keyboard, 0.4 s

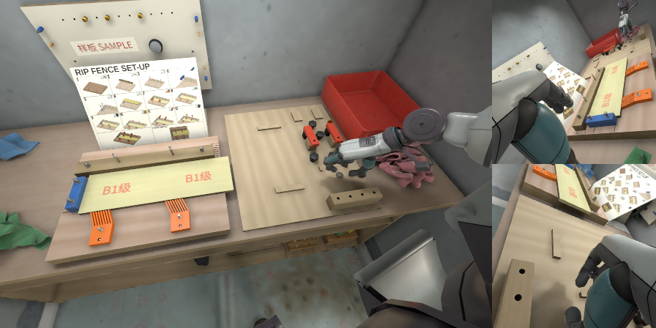R 314 585 395, -4 100 1, -96 -4 27, 20, tips 24 30 133, 25 86 135, 9 54 93. L -711 414 187, 26 94 23, -71 35 -62, 119, tips 21 14 152, 30 -130 154, 6 -130 154. Base. Head -27 54. Camera 655, 0 81 59, 100 0 0

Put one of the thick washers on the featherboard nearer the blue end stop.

R> d29 f6 w29 e16
